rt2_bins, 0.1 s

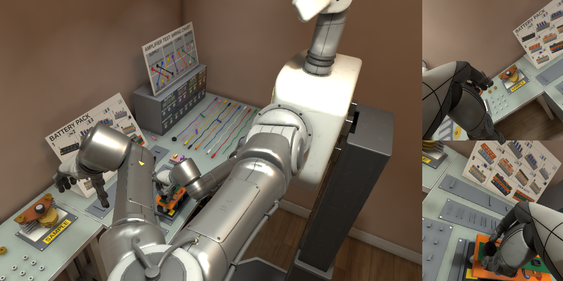R 462 94 102, 0 0 -100, 95 -31 0, 15, tips 15 28 134, 17 72 136, 7 48 68, -11 46 60. L 464 402 423, 0 0 -100, -100 0 0, 104, tips 9 10 133, 25 -112 135, 7 -113 135, -11 -113 131. Base. Camera -19 739 1013, 33 -71 -62, -89 -46 5

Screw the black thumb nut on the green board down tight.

0 128 128 128 129 127 160 200 128 128 128 128 128 128 128 128 129 128 129 130 128 128 128 128 128 128 0 128 128 128 128 128 128 128 128 128 128 128 128 128 128 128
